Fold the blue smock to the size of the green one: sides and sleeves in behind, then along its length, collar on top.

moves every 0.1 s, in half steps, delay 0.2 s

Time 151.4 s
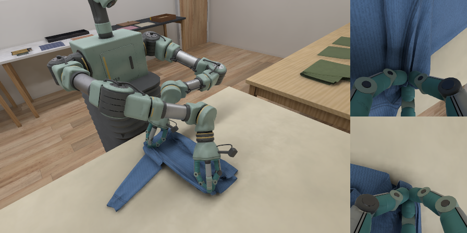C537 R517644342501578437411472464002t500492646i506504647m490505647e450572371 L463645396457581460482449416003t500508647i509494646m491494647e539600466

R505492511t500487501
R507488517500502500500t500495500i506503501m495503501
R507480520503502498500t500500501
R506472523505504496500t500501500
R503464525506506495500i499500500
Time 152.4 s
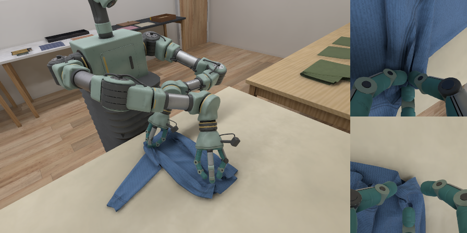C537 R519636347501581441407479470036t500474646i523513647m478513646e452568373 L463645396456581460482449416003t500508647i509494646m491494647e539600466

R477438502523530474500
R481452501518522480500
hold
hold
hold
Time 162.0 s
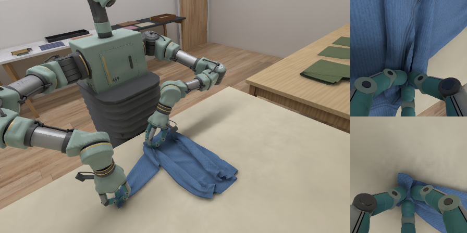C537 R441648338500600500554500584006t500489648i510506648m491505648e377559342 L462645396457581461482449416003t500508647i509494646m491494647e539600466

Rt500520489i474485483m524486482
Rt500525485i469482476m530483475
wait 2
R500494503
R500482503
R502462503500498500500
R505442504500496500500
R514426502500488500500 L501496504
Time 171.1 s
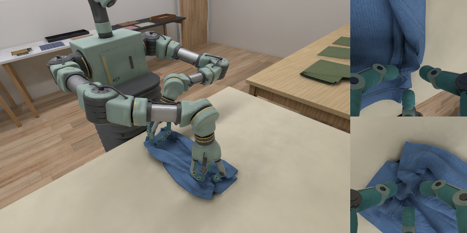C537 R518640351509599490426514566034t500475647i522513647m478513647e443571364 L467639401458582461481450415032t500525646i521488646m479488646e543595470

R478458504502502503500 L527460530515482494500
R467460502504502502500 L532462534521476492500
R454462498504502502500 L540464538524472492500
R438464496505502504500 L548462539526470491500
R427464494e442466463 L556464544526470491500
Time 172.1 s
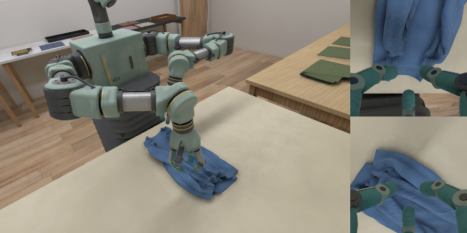C537 R500625350507600493427509568034t500475646i522512647m478512647e427559354 L484626415475593474504474403033t500525647i521488647m479488647e549570478

R373468485504502505500 L590468561526472491500
R404478490 L567476545518478494500
R442486495 L540486528
hold
R493496500
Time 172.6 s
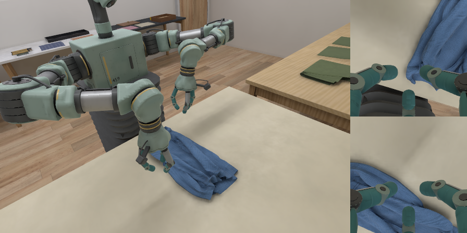C537 R478620348504600495427506569034t500475646i522512647m478512647e406554346 L501620426484597485521488403033t500525647i521488647m479488647e552559490

L501498502502500499500
hold
hold
hold
hold
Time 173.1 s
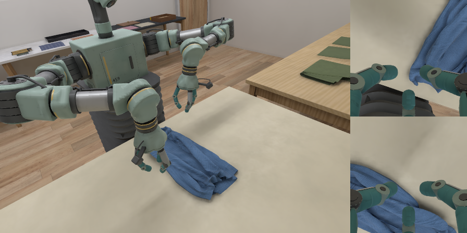C537 R476620347504600496427506569034t500475646i522512647m478512647e404553346 L502620427484598486523490403033t500525647i521488647m479488647e552558492

R498498501 L497498500
R497498500
hold
L497498500
R498498501
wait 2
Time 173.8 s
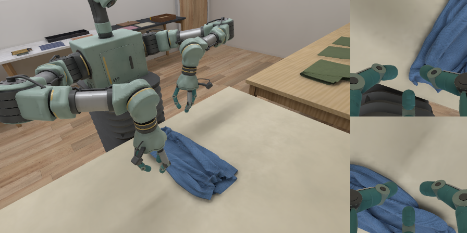C537 R476620347504600496427506569034t500475646i522512647m478512647e404553346 L502620426485598486522490403033t500525647i521488647m479488647e552558491

R496498508502500499500t500501500i499500500 L496498501t500499500
R490498517502498499500 L493500500
R482498533502494499500 L486504501
R475498547503488498500 L481508501500500497500
R465500567506482498500 L473512500502500496500
R458502582506478498500 L467516499
R452506591506476498500e474500494 L463520497503500498500
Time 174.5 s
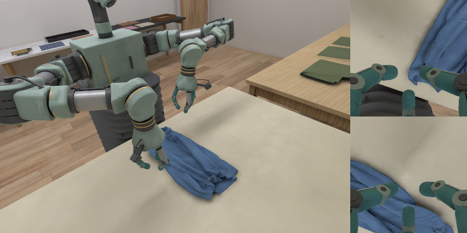C537 R474620351504600497426505567033t500476646i521512647m478512647e402553345 L501621426485598486522490403033t500524647i521488647m479488647e552558490

R452508594508476497500e478498496 L463522497503500498500
R453510593508476497500e479504495 L465522496505500496500
R454514590508476497500 L468524493
R456516586508476497500 L469526491502500496500
R458518582508476497500 L472526488502500496500
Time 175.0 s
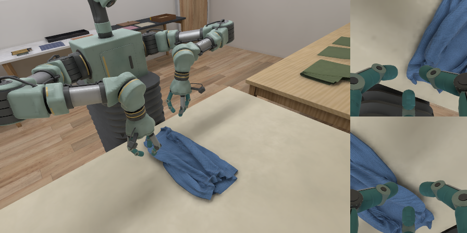C537 R466621367506600501417505555033t500476646i521512647m478512647e396553344 L494625426487598488522491403033t500524647i521488647m479488647e550559483

R462522581505476496500 L472528488502500496500
R470528581503478498500 L475528489
R480538586503480498500 L475530489503500498500
R492548585502482496500 L476530490
R502550578500484497500 L479528491
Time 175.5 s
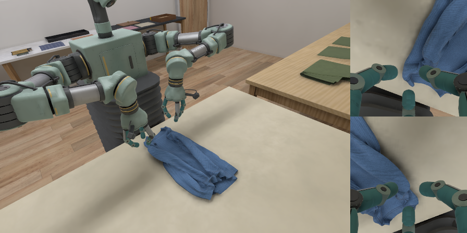C537 R459626383508599506409505541033t500476646i521512647m478512647e395556344 L489630423489599490522493403033t500524647i521488647m479488647e548561474

R506546567500486497500 L483524493500500497500
R506536550 L487516495
R505524534502494499500 L490510497
R501514519
L496502501
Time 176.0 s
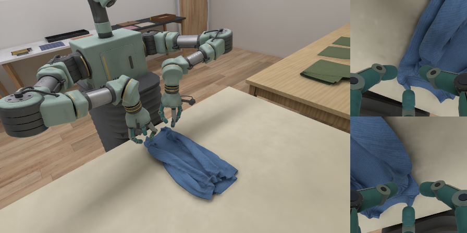C537 R459635397509599508405506532033t500476646i521512647m478512647e405562345 L485636422491599492522494403033t500524647i521488647m479488647e546565468

hold
hold
hold
R500502503 L497502502
R499508506 L495508504
R497518507 L492518503
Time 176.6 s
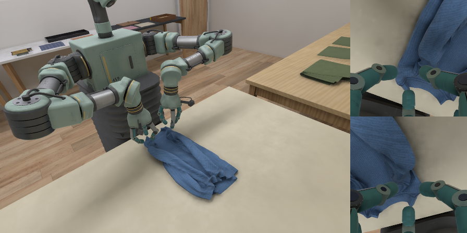C537 R459637399509599509405506531033t500476646i521512647m478512647e407564345 L485637421491599491522494403033t500524647i521488647m479488647e545565467

R499526508 L491526504
R499532508 L492532503
R497536507 L494536505
R499538506 L497538502
R498538504 L497538502
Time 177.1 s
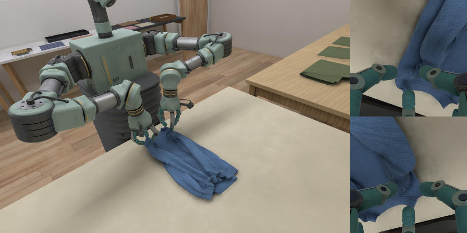C537 R459640400509599509405506531033t500476646i521512647m478512647e408567345 L484641422491599492522494403033t500524647i521488647m479488647e545568466

R500532503 L498530501500500500500
R498524501 L498522501
L498512501
hold
hold
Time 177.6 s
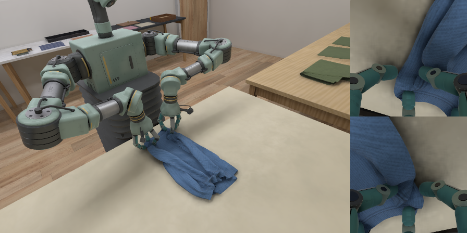C537 R459647401509599509405506531033t500476646i521512647m478512647e408573345 L483647422491599492522494403033t500524647i521488647m479488647e545574466

Lt500502500
L500504503
Rt500499501 Lt500502501
Rt500503501i496497500m504498500 Lt500498501i497502500m504502500
Rt500504501m505497500 Li496503500m505503500
Rt500505500i496497500 Lt500497501
Rt500506500i495497500m505497500 Lt500496500i496503500m505503500
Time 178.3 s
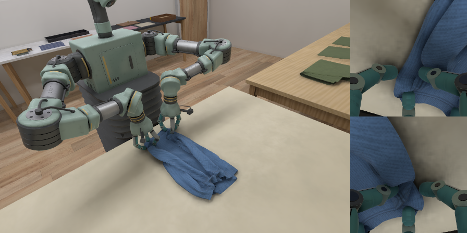C537 R459648401509599508405506531032t500477647i520512647m479512647e408574345 L483648422491599491522493403032t500523646i521488647m479488647e545575466

Rt500501500i495497500m505497500 Lt500501500i496502500m505503500
Ri495497500m505497500 Lt500501500i495502500m505503500
Ri495497500m505497500 Li495502500m505503499
Ri495497500m505497500 Li495502500m506503499
Ri494497499m506497499 Li495503500
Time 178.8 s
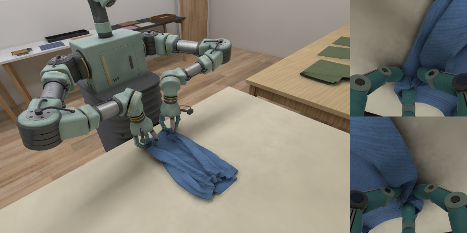C537 R460648401510599508405507531019t500480647i514508647m486508647e408574345 L483648421491599491522493403021t500522646i515491647m486492647e545575466

Ri494497499m506497499 Li495503500m505503500
Ri494497499m506497499 Li495503500m505503500
Rm505497500 Li494503499m505503499
Ri494496499m506497499 Li494503499m506504499
Ri493496499m507497499 Li493504499m507504499
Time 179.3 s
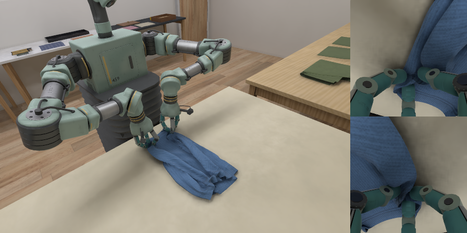C537 R459648401510599508405507531011t500480647i509505648m492505647e408574345 L483648422491599491522493403014t500522646i510495648m490494648e545575466

Ri492496498m504498498 Li493504499
Rt500510496i486493491m514493491 Li495502498m505502498
Rt500519492i476488482m525488482 Lt500490497i484508490m516508490
Rt500525487i469484473m533484473 Lt500482492i474513481m526513481
Rt500520489m532486475 Lt500477488i468516473m532516473
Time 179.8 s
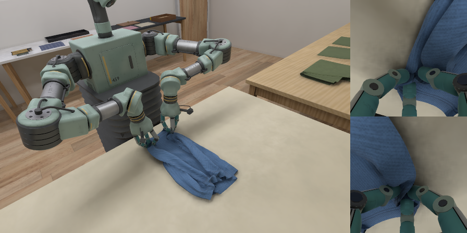C537 R459648401510599508405507531008t500480647i507502649m492502648e408574345 L483647422491599491522493403011t500523647i508497649m492497649e545574466

Ri469486475 Lm532514475
Lt500484491i469513475
Lt500484492
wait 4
R498494501503500498500 L500494503500500503500
R498484501505502494500 L501486502495498506500
R499472498513504488500 L502474503491494514500
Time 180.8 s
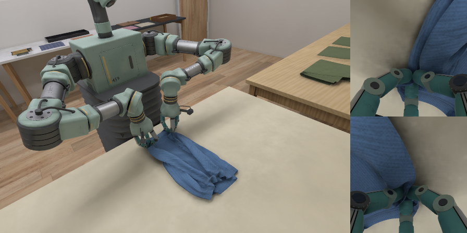C537 R459648401509599508405506531004t500485645i507500648m493500647e408574345 L483648422491599491522493403004t500515644i507501647m493501647e545575466

R498464497518508484500 L504466502485490521500
R499460496523514481500 L506460501483486524500
R499462496525516480500 L507462500481484526500
R500466493525518480500 L507468500481482526500
R501474492526518481500 L507474500483482527500
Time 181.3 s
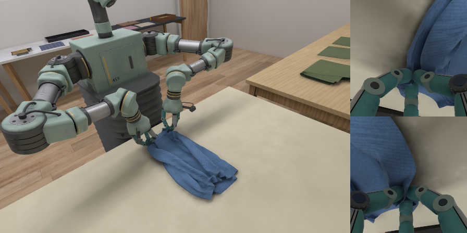C537 R460643400518597517407511536004t500485645i507500648m493500647e400574343 L484643421481597483528489405003t500515644i507501647m493501647e548576474

R500482493521516485500 L507482500485484523500
R501488494516512488500 L507488500488488518500
R500492497511508492500
hold
hold
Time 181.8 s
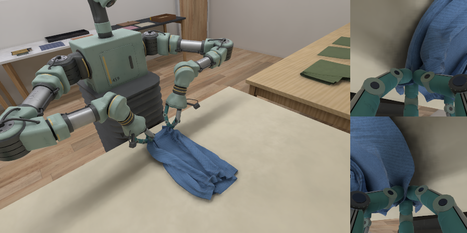C537 R460639399531591528413515547004t500485645i507500648m493500647e386578342 L485639421469591472540485409003t500515644i507501647m493501647e552580487

R498498501
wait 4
R500500503
hold
hold
hold
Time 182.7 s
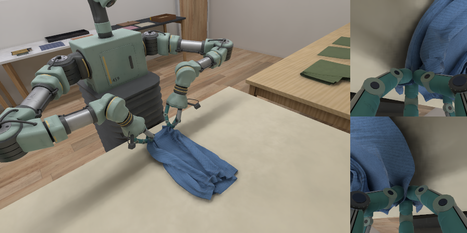C537 R460639399533590530414515549004t500485645i507500648m493500647e383579342 L485639421468590471540485410003t500515644i507501647m493501647e552581489

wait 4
R498494501500502500500 L500496500500498503500
R500492500503504500500 L500492500501494504500
R502488496509508499500 L503488498500490510500
R505482494514514499500 L506482495501486514500
R507476490520520498500 L509478491500480520500
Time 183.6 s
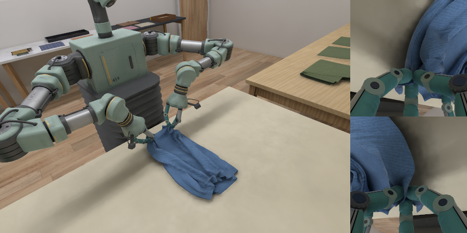C537 R460638399533590530415514550004t500485645i507500648m493500647e384579342 L485638420467590470542486410003t500515644i507501647m493501647e552581489

R508472487525526497500 L512472489500474524500
R510470483528530497500 L515470487498470528500
R512470482530530498500 L517468486499470530500
R513470481530532498500 L518470484499468530500
R513472481530530498500 L518470484501468532500
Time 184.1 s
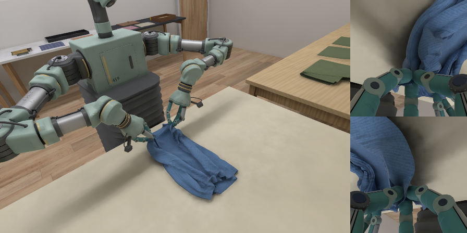C537 R462634396539584537423507563003t500485645i507500647m493500647e378579342 L487634418459584465556493418003t500515644i507501647m493501647e553581494

R515472479530532498500 L518472484501468532500
R515474479532530499500 L519474482501470532500
R516474478533530501500 L519476482503472532500
R518474477535528504500 L520476480506472533500
R520476476535528507500 L522476479509472533500
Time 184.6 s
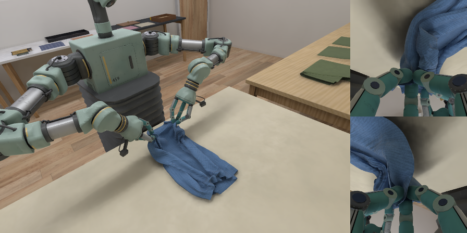C537 R465629393548575545438493578003t500485645i507500647m493500647e371580343 L491629414451575456572507431003t500514644i507502647m493500647e553583502

R520476476535528507500 L524476478510472535500
R521478475533526508500 L524476478510472535500
R521478475533526508500 L524478478510474535500
R521480475533526508500 L524480478509474533500i468512475
R522482476535526507500 L525482477509474533500
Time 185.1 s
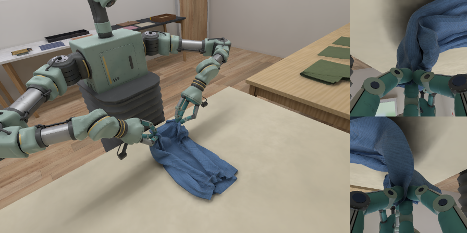C537 R469624388554566552453472584003t500485645i507500647m493500647e369581343 L495624410444566451580528446003t500514644i508502647m493501647e553584505

R523484474535528507500 L525484477511474532500
R523486474535528507500 L524486475512474533500
R523488474534526510500 L524488475513474532500
R525488472534526513500 L524490475515474534500
R525490472534524513500 L526490474515474534500
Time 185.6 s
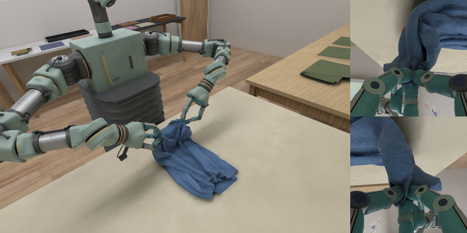C537 R474621383561557556470451582003t500486645i507500647m493500647e368583344 L500621405439557445579549463003t500514644i508502647m493500647e553586506

R525490472533524515500 L526492474516476533500
R525492472535524514500e520500498 L526492471516476533500
R526492471533524515500e520500498 L526492471516476533500
R526494471534524513500 L526494471516476533500m531514475
R526494471534524513500 L526494471516476533500
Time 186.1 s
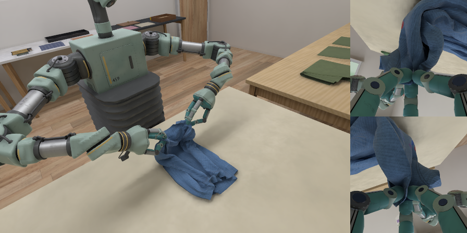C537 R479620377565549558488431572003t500486645i507500647m493500647e370585343 L505620399437550441571568482003t500514644i508502647m493500647e552588504

R525496472534524513500 L525496472516476533500
R523496471533524515500e521524502 L525496472517476534500
R523498471533524515500e520528503 L525498472519476533500
R525500472534522517500e521534505 L526500474519478533500
R525502472534522517500e523536505 L526502474521478532500
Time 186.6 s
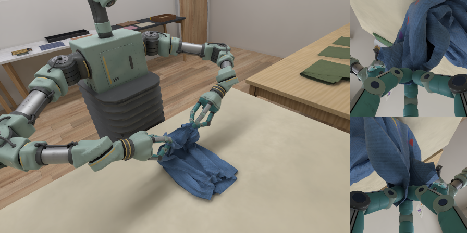C537 R484619371570543558506417555003t500486645i507500647m493500647e373586343 L510619393436543436555583501003t500514644i508502647m494500648e552589502

R525504472534522517500e525538507 L527504473521478532500e494522477
R525504472533522518500e525538507 L526504471521478532500e491530477
R525506472533522518500e526536509 L525506472519478533500e488538477
R525508472533522518500e526536509 L526506474519478533500e486538478
R525510472534522517500e527534510 L526510474519478533500e488538477
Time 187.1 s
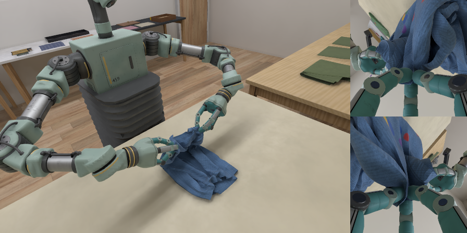C537 R489620365573538557522408533003t500486645i507500647m493500647e376593344 L515620388437538432535592520003t500514644i508502647m494500648e551592499

R525512472534522517500e527536510 L526512474521478532500e488530477
R525512472534522517500e527534510 L526512474519478530500e490528475
R522510476530520515500e527534510 L521510475518480529500e488526477
R518510480525516514500e523532511 L518508480515482524500
R512508486519512509500 L512508486510488517500
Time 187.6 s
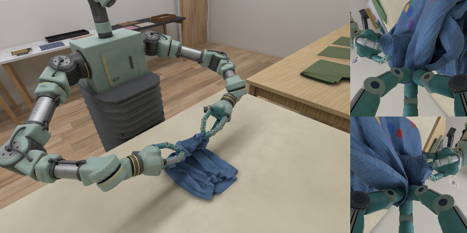C537 R495622360577534554536407507003t500486645i507500647m493500647e380599346 L520622382439534428511593535003t500514644i508502647m494500648e549598495

R509504491512508506500 L509504491507492513500
hold
hold
hold
hold
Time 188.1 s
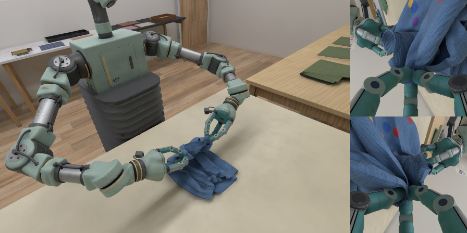C537 R497624357579533552541409495003t500486645i507500647m493500647e383603347 L523624379441533426498591541003t500514644i508502647m494500648e548601493

Le495508494
hold
hold
R498498501
hold
R498498501501500502500
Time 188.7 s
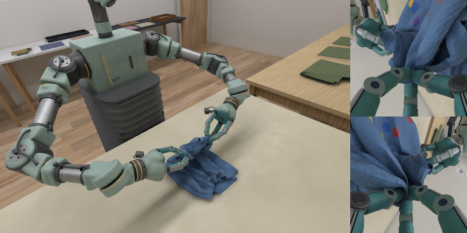C537 R497624357579533552541409495003t500486645i507500647m493500647e383603347 L523624379441532426498591542003t500514644i508502647m494500648e548602493

R499498498504502502500 L501498502502498503500
R498498494508504504500 L506500501505496506500
R501500487512506506500e511512505 L512502499507494513500e494512492
R502504482519510509500e513518508 L518504497510490517500e492520489
R502506476525512511500e516522508 L523506494512488523500e489522485
R503510473529514513500e517522510 L526508491515486528500e488524484
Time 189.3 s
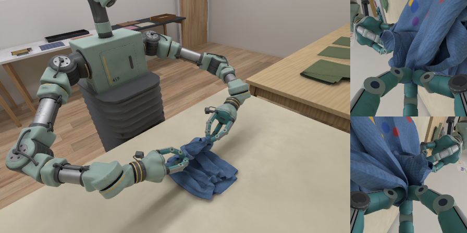C537 R497624355579532552543410490003t500486645i507500647m493500647e383603347 L524624379441532426494590544003t500514644i508502647m494500648e548602493

R505510472530516515500e520524510 L527510490517484530500e487526482
R507512473530516515500e524526512 L525512490518484532500e483528480
R511514475532516514500e528528515 L523514488517484530500e484528477
R512516476532516514500e530528515 L522516486518484532500e484524474
R512518476532516514500e530528515 L522518486517484530500e484524474
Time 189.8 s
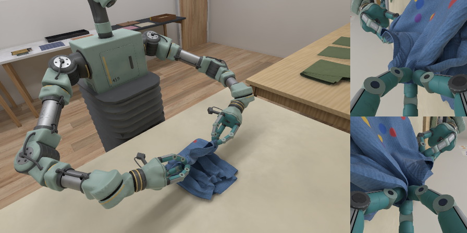C537 R498626350581530550549418469003t500486645i507500647m493500647e385607349 L529626377443529423473582551003t500514644i508503647m494500648e546606491

R512520479532514514500e532524514 L519520486517486530500e483526473
R513518481529514513500e532522514 L518518487515486528500e482528471
R512518486527512513500e532520514 L513518488513488525500e482528471
R510512490520510510500 L510512490511490519500e484520477
R505508494 L505508494507494513500e489512481
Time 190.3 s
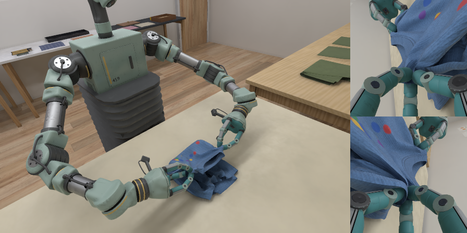C537 R501630345584526548551432448003t500486645i507500647m493500647e390612352 L533630374445527421453568556003t500514644i508503647m494500648e542611487

R503502498507504503500 L503502498
R500500500 L500500500502498503500
hold
hold
hold
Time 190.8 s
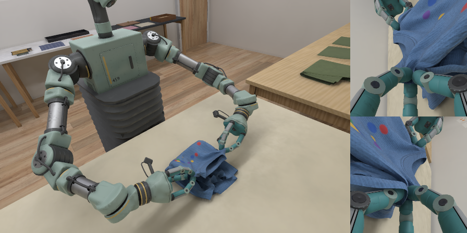C537 R502632344584526547552438441003t500486645i507500647m493500647e392614353 L535632372445526420446562557003t500514644i508503647m494500648e541614485

hold
R500498500501500502500 L500498500501500502500
R503498498502502503500 L505498496502498503500
R510500493505504506500 L510502493505496504500
R516504488506506508500 L515504487509494506500
R519508486508508511500 L517508486512492506500
R519514486507508513500 L517512486512492506500
